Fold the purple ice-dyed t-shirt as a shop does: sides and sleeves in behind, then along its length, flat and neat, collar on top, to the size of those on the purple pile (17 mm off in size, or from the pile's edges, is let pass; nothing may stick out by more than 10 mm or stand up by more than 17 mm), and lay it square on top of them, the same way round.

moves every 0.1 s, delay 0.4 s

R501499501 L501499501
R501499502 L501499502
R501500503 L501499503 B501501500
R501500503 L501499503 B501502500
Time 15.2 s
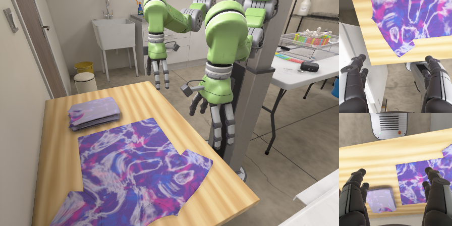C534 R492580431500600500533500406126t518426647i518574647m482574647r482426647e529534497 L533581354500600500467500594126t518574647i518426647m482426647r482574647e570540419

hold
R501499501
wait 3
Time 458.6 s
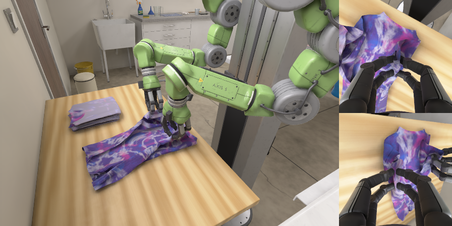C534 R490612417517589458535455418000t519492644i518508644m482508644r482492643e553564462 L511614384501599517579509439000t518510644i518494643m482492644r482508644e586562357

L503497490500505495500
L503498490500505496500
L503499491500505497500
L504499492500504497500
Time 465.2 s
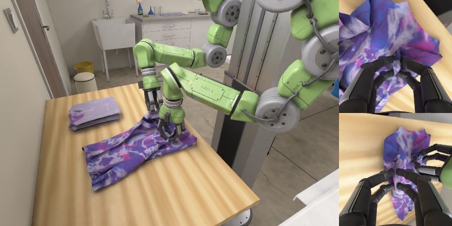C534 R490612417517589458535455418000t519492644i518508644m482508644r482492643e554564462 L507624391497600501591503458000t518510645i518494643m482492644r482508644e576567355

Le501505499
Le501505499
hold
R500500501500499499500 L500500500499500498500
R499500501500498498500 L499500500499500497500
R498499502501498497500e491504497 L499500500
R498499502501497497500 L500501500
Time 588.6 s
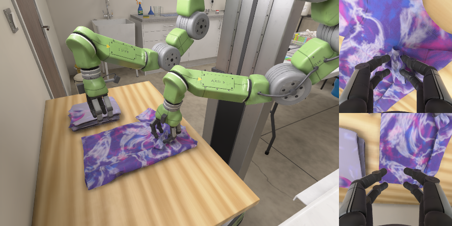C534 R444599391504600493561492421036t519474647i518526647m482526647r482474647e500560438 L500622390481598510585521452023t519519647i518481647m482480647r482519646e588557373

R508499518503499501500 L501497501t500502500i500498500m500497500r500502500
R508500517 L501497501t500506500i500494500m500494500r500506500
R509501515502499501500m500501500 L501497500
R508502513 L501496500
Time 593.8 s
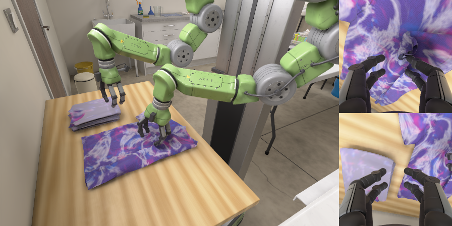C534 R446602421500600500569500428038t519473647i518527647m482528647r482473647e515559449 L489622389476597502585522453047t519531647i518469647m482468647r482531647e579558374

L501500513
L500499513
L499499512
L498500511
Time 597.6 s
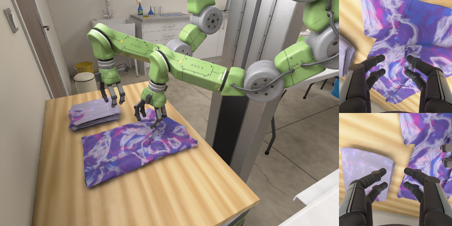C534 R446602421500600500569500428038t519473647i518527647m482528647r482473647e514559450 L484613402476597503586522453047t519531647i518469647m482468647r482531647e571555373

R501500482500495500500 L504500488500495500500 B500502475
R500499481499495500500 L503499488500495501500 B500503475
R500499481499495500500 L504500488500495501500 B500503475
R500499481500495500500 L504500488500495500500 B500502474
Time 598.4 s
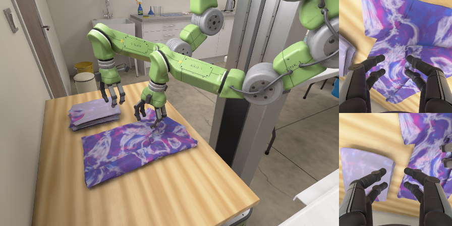C534 R446602421500600500569500428038t519473647i518527647m482528647r482473647e514558452 L484613402475597503586523454047t519531647i518469647m482468647r482531647e569555369

R500498482500495500500 L503500488499495500500 B500502476
R500499482500495500500 L503499489499495500500 B500502477
R500500483500496500500 L503499490500496500500 B500503477
R501500484500496500500 L503500490500496500500 B500502478
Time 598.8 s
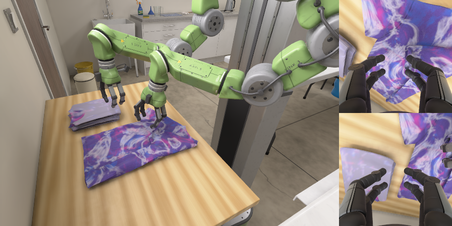C534 R446602422500600500569500428038t519473647i518527647m482528647r482473647e514558452 L484613403476597503586523454047t519531647i518469647m482468647r482531647e568555367

R501499485499496500500 L504500490500496500500 B500502480
R500499486499496500500 L503500491500496500500 B500502481
R500499487500496500500 L502499492500496500500 B500502481
R500499488500497501500 L502500492500497500500 B500501483
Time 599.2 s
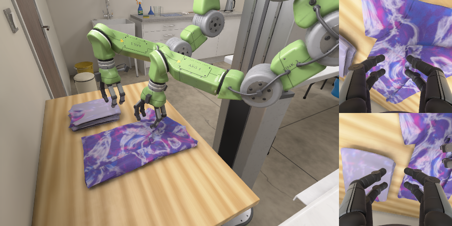C534 R446602421500600501569500428038t519473647i518527647m482528647r482473647e513558452 L484613403476597503585523453047t519531647i518469647m482468647r482531647e567555365

R501499489500497501500 L503500493500497500500 B500501485
R501499490 L503500494499497500500 B500501486
R500499492500498500500 L502499495 B500501487
R500500493499498500500 L502499495500498501500 B500501489
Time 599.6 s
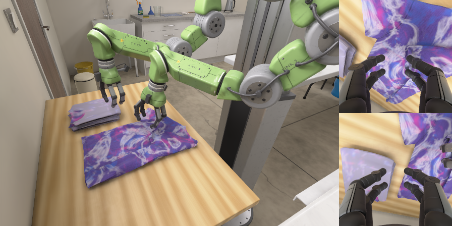C534 R446602421500600500569500428038t519473647i518527647m482528647r482473647e514557452 L484613403476597503586523453047t519531647i518469647m482468647r482531647e566554363

R500500494499498500500 L501499496 B500501492
R501499495500498500500 L501500497500498500500 B500501493
R501499496 L501500498 B500501495
R501499497 B500500496
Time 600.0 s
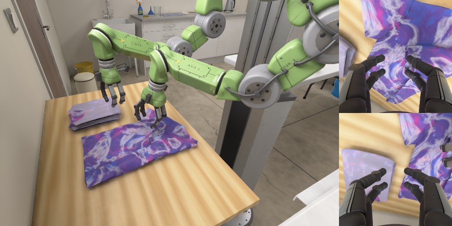C534 R446602422500600500569500427038t519473647i518527647m482528647r482473647e514557453 L484613403476597502585522453047t519531647i518469647m482468647r482531647e565554362

L501500499
hold
L501499500
hold
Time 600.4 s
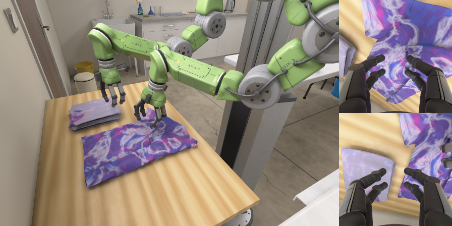C534 R446602422500600500569500428038t519473647i518527647m482528647r482473647e514557453 L484613403476597503585523453047t519531647i518469647m482468647r482531647e565554361

hold
hold
R505501503500499500500 L499499497500501500500
R510502506 L497498494499502499500
R513503509500498500500 L496497493499503499500
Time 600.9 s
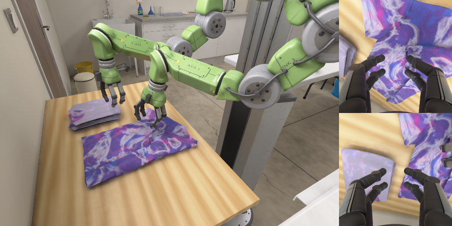C534 R446602422500600500569500427038t519473647i518527647m482528647r482473647e514557453 L484613403476597503585523453047t519531647i518469647m482468647r482531647e565554361

R514503510500498500500 L495496493499503499500t500499500i500502500m500502500r500498500
R516504510500498500500 L493496492499503499500i500501500m500501500r500499500
R516504510500497500500 L492497491499504498500
R516505510500497500500 L491497491499505498500
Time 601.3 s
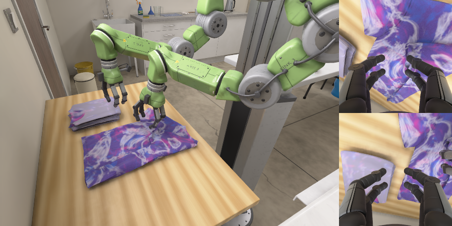C534 R448602423500600500570500428038t519473647i518527647m482528647r482473647e516557454 L483612401477597502585521451047t519531647i518469647m482468647r482531647e565554362

R517505510500497499500 L489497491499504498500i500501500m500501500r500499500
R518505510500497499500 L488497491499504498500t500499500
R518505511500497500500 L487497491499505498500
R517506511500496500500 L486498491498505498500t500496499i500506499m500506499r500494499
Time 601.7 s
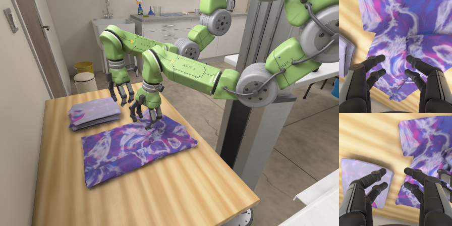C534 R454604428500600500572500431038t519473647i518527647m482528647r482473647e522559457 L480611398479598503582519447045t519531647i518470647m482469647r482530647e563554363

R517507510500496499500 L485498491498505498500t500499500i500501500m500501500r500499500
R516507509500497499500 L483498492499505498500t500496499i500506499m500506499r500494499
R516507508500497500500 L482498493499505498500t500501500i500499500m500499500r500501500
R515507508500496500500 L481499493498506498500t500500501
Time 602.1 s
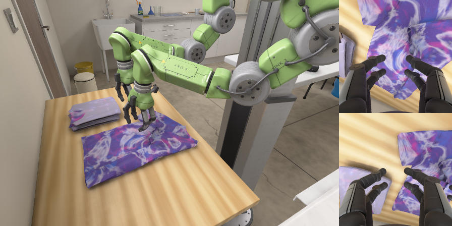C534 R461606432500600499575499434038t519473647i518527647m482528647r482473647e530560460 L474610394483598503579516441044t519530647i518470647m482470647r482530647e559554366

R514507507500496500500 L480499494498506498500t500500501m500499501
R513507506500496499500 L479499495499505498500
R512507506500497499500 L479500496499505498500
R511507505499497500500 L479501496499506498500i500501501m500501500r500499501
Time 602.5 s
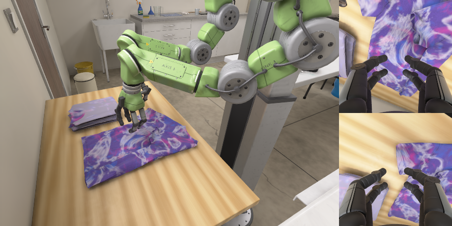C534 R467609436501600499579499438038t519473647i518527647m482528647r482473647e537561463 L467610390486599502575512435037t519527646i518474646m482474646r482526646e551554368

R510507504499497500500 L478501497498506498500t500499500
R510507504500497500500 L478501498498506499500t500496499i500505499m500506498r500495499
R509506503500497500500 L478502499499505499500t500499500i500501500m500502500r500499500
R508506502500497500500 L479503500499505498500i500501500r500499500
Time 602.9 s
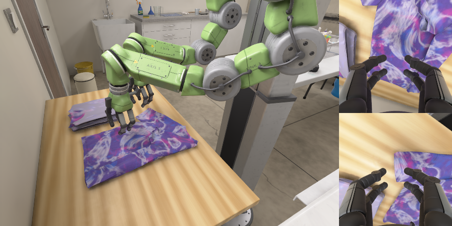C534 R472613438502600499582498442038t519473647i518527647m482528647r482473647e542562465 L458610388490599501570508429039t519527647i518472646m482473647r482527646e541553370

R507506502500497500500 L479503501499505498500t499500500m500500501
R506506501500497500500 L479504502499505498500t500499500m500499500
R505505501500497499500 L479504502499505499500i500501500m500501500r500499500
R504504500 L480504503499506499500
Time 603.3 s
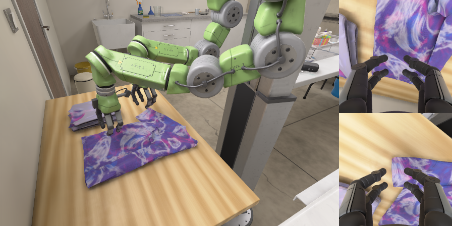C534 R476615440502600498584498446038t519473647i518527647m482528647r482473647e546563467 L449611387493600500564505423034t519525646i518475646m482476646r482525646e530552372

R503504500500499500500 L482504504499505499500
L483504504498505498500i500501500r500499500
R502500500500499500500 L484505504499504498500m500502500
R501499500 L485505505499504499500t500499500i500501500m500501500r500499500
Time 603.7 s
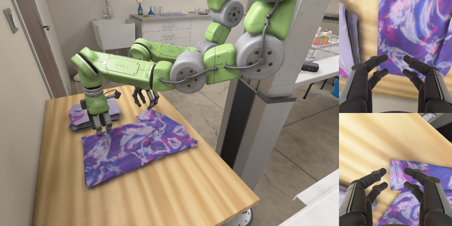C534 R478618440503600499586497450038t519473647i518527647m482528647r482473647e548563467 L440613388496600499558501419034t519524647i518475647m482475647r482525647e519549374

L487505505499504499500t500499500
L487504505499504499500i500501500r500499500
L488504505499503499500m500501500
L490504505500503500500t500499500i500501500m500500499r500499500
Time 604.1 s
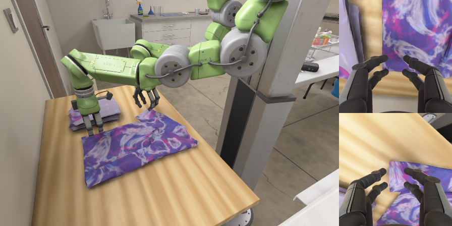C534 R478619440503600499587497451038t519473647i518527647m482528647r482473647e549563468 L432615389500600498552498415033t519524647i518476647m482477647r482524647e509546376

L493504504500503500500m500500499
L496502502m500499500
Lm500500501
hold
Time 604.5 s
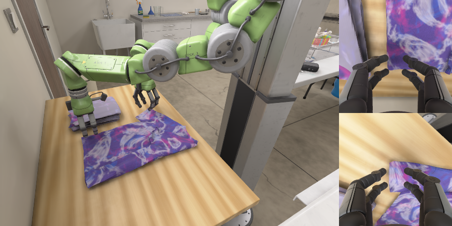C534 R478619441503600499587497451038t519473647i518527647m482528647r482473647e549563468 L427618391502600496548495412031t519523647i518477647m482477647r482523647e501543378

hold
hold
R501501499 L501501500
R500503499500501500500 L501503500500499500500
R500505499500502500500 L501504499
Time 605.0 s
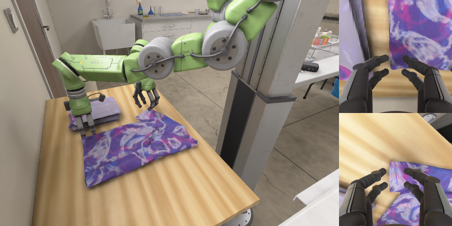C534 R478619441503600499587497451038t519473647i518527647m482528647r482473647e549563468 L425619392501600496546496411030t519523646i518477647m482477647r482523647e498542379

R500506498 L501505499500498500500
R500506498500502501500 L502506500
R500506498 L502506500500498500500
R500506498500502500500 L501505500
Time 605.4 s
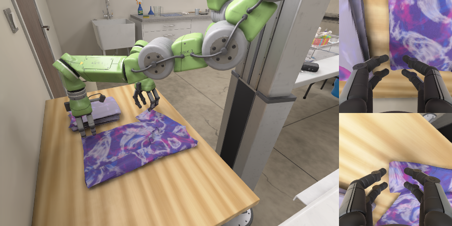C534 R478620440503600499587497450038t519473647i518527647m482528647r482473647e549563467 L425620392502600496547496412029t519523646i518477647m482477647r482523647e498542379

R500506498 L501505499500498500500
R500505499500501500500 L502505499
R500504499 L501504499501499501500
R500503499500501500500 L501503500
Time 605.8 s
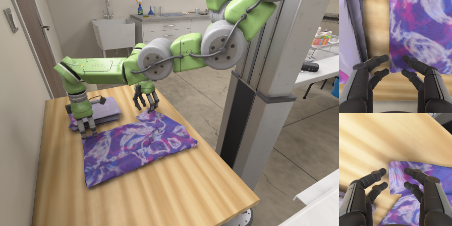C534 R477622440502600499585497448038t519473647i518527647m482528647r482473647e549564468 L425622392502600496549495413029t519523646i518477647m482477647r482523647e498542379

R501503499 L502503500
R501503500 L501503500
R501503500 L501503500
R501502500 L501502499
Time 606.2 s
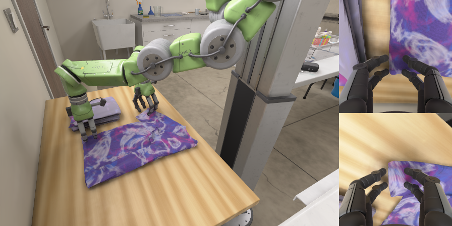C534 R477625439503600499585497447038t519473647i518527647m482528647r482473647e548565467 L425624392501600496550496414029t519523646i518477647m482477647r482523647e498543379

R501502500 L501502499
hold
Rt500502500i500498500m500497500r500502500 Lt500498500i500502500m500502499r500498500
R503501499t500504499i500493498m500493498r500506498 Lt500495499i500508498m500509498r500493498
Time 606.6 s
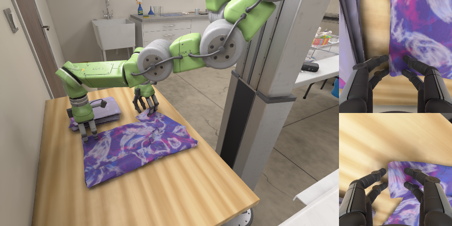C534 R477626439503600499584497446038t519473647i518527647m482528647r482473647e548565467 L425626392501600497550496414029t519523646i518477647m482477647r482523647e497543379

R504501498t500510497i500485496m500485496r500515496 L502499499t500489496i500517494m500518493r500483494
R504501497t500518494i500474490m500474490r500526490 L502499498t500481492i500528488m500529487r500472488
R504500497t500525489i500466483m500466483r500534483 L502499497t500477489i500532483m500532482r500468483
R504499498t500522491i500471485m500471485r500528486 L502499497t500483493i500522489m500523488r500477488
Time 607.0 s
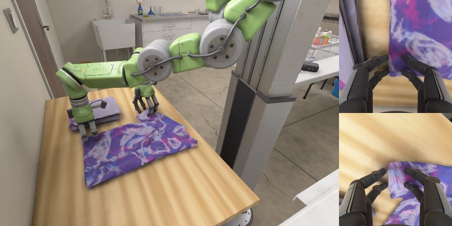C534 R477626439503600498584497446037t519473647i518527647m482527647r482474647e548566467 L425626392501600497550496414028t519522646i518478647m482478647r482522646e497543379

R504499498t500514495i500482492m500479491r500520491 L503500497m500523488r500476488
R503499498t500513495i500483493m500481492r500518492 L503500497t500484493i500521489m500524488
R503499498t500516493i500479490m500477489r500522489 Lt500482491i500524486m500526485r500473485
R503499498t500517492i500478488m500476487r500524487 L502499498t500481490i500526485m500528483r500471483
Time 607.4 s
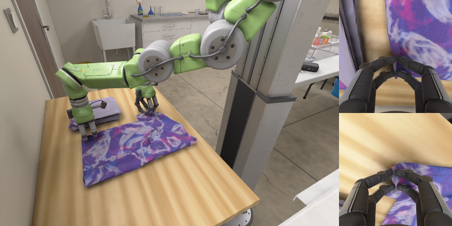C534 R479627438503600499584497446001t519489641i518506640m482508641r482492640e548566468 L425626391501600497550496414000t519509642i518495641m482493641r482509642e498544379

R504500498t500519491i500477487m500474486r500526486 L502499497i500526484m500529482r500470482
R504500498t500520490i500475485m500472484r500528484 L502499497t500480489i500527483
R504500498t500521489i500473484m500471483r500529483 L502499498m500530482
R504500498t500521488m500471482r500530482 L503499498m500530481r500469481
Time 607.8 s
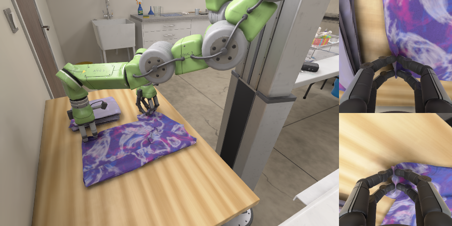C534 R480627438503600499584497446000t519489643i518505642m482508642r482492642e549565468 L426627391501600497550496414000t519509643i518494642m482493643r482509643e499544378

Rt500522488i500472483 L503499497i500528483
R502500499m500470481 Lt500479489
hold
Lt500479488i500528482m500530481
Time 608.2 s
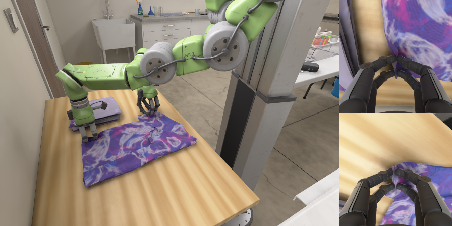C534 R481627437503600499584497446000t519490644i518506642m482508643r482492643e550565469 L427626390501600497550496414000t519509644i518494642m482494643r482509644e499545378

Lt500478487m500531480r500468480
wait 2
R501499499 L501499500
R501498499 L501498500
R501497498 L501497500
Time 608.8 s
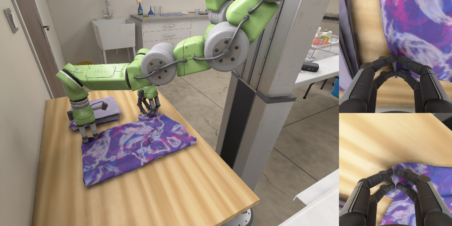C534 R481627437503600499584497446000t519490644i518506642m482508643r482492643e550565469 L427626389501600497550496414000t519508644i518494643m482493643r482509644e500545377

R501496498 L501497499
R502494498 L501496499
R502493498500501500500 L502496499
R501493497500502499500 L502496499
R501493497500502499500 L502496499
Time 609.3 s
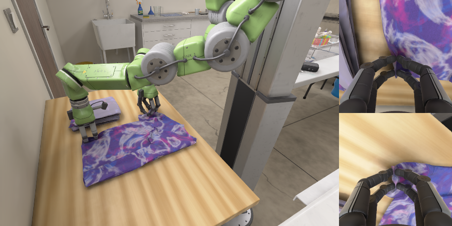C534 R481626436503600499584497446000t519490644i518506642m482508643r482492643e550565469 L427626389501600497550496414000t519508644i518494643m482494643r482509644e500545377

R502492496500503500500 L501495499
R502491496501503500500 L501496499501500500500
R502489495501504499500 L502496498
R503489494501504499500 L502495498
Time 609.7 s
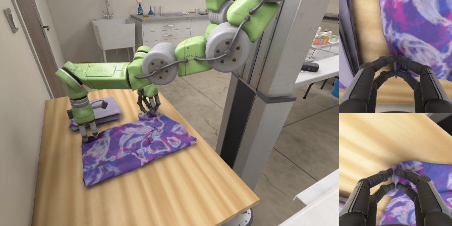C534 R481623435504600499583496445000t519490644i518506642m482508643r482492643e549565469 L427624389501600497550496414000t519508644i518494643m482494643r482509644e501545377

R503489493501504499500 L502494498501500501500
R503488493501505499500 L501494498
R504488493501506499500 L502495497501501501500
R505488492501506499500 L502495497
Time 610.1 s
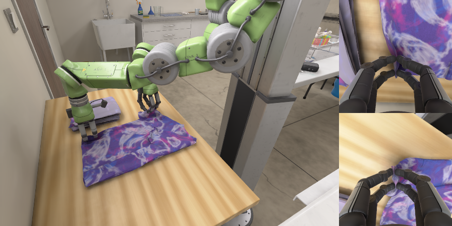C534 R482620434504600499580496441000t519490644i518506642m482508643r482492643e548564469 L428623388501600497550497414000t519508644i518494643m482494643r482509644e501545377

R505488491501506499500 L503495497
R504488490501506499500 L503494497501500500500
R505489490501506499500 L503494497502501501500
R505489489500506499500 L503495496
